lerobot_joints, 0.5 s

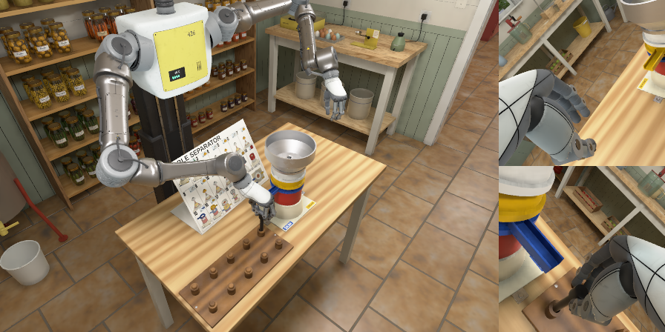R joints 46 42 -81 104 15 -56 73, 602 -90 112, 0 0 -100, 94 34 0, 16, tips 16 34 134, 26 66 135, 6 67 135, -11 44 70. L joints 50 95 -80 124 50 -25 42, 543 409 282, 0 0 -100, -91 41 0, 32, tips 15 -26 134, 25 -75 135, 6 -75 135, -11 -44 71. Torso joints 873. Base. Camera 1123 -688 971, -54 56 -63, 72 69 -1
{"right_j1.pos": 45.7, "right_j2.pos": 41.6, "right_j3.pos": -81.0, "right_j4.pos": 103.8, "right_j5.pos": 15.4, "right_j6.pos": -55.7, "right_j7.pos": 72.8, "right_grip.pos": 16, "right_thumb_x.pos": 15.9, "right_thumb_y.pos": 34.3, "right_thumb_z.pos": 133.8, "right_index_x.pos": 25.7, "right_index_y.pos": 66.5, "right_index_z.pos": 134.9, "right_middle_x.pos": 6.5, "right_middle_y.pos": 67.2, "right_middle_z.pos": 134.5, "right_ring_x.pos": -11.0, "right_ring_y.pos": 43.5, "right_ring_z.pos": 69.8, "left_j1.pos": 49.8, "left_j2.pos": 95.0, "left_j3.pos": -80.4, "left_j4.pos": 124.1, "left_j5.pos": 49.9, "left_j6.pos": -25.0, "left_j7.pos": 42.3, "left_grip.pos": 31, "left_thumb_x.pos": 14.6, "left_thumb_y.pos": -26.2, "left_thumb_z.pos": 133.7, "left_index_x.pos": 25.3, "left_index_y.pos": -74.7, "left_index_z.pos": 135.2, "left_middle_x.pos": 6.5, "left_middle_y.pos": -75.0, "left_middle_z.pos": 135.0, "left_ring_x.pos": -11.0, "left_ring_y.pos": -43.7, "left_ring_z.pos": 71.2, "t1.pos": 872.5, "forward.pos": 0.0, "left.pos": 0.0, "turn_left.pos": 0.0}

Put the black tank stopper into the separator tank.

{"right_j1.pos": 49.0, "right_j2.pos": 44.1, "right_j3.pos": -80.8, "right_j4.pos": 109.1, "right_j5.pos": 18.8, "right_j6.pos": -59.0, "right_j7.pos": 73.3, "right_grip.pos": 1, "right_thumb_x.pos": 17.0, "right_thumb_y.pos": 49.1, "right_thumb_z.pos": 129.6, "right_index_x.pos": 24.7, "right_index_y.pos": 59.0, "right_index_z.pos": 132.9, "right_middle_x.pos": 6.6, "right_middle_y.pos": 59.5, "right_middle_z.pos": 131.9, "right_ring_x.pos": -11.0, "right_ring_y.pos": 44.1, "right_ring_z.pos": 64.1, "left_j1.pos": 49.7, "left_j2.pos": 94.9, "left_j3.pos": -80.4, "left_j4.pos": 124.0, "left_j5.pos": 49.7, "left_j6.pos": -25.0, "left_j7.pos": 42.4, "left_grip.pos": 31, "left_thumb_x.pos": 14.8, "left_thumb_y.pos": -26.3, "left_thumb_z.pos": 133.8, "left_index_x.pos": 25.5, "left_index_y.pos": -75.3, "left_index_z.pos": 135.4, "left_middle_x.pos": 6.5, "left_middle_y.pos": -74.9, "left_middle_z.pos": 135.0, "left_ring_x.pos": -11.0, "left_ring_y.pos": -43.7, "left_ring_z.pos": 71.2, "t1.pos": 873.5, "forward.pos": 0.0, "left.pos": 0.0, "turn_left.pos": 0.0}
